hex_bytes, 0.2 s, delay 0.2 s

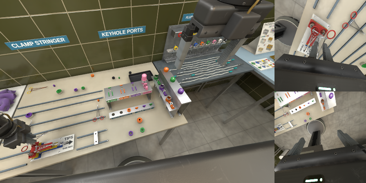R 164 169 229, 0 100 0, 99 0 14, 110. L -531 577 143, 0 100 0, -57 0 82, 18. Base. Camera 692, 0 79 61, 100 0 0

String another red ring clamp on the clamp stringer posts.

8008008008008008000007EF79980181A7EC913DED800800800
